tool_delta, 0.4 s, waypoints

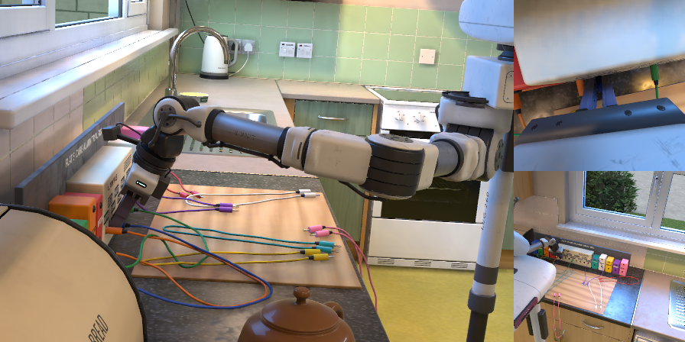R -220 394 1279, -45 88 13, -2 -16 99, 11. Base. Camera 456, 1 22 98, 100 -7 0

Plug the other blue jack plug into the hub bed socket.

R507502505516503509490 B500500500
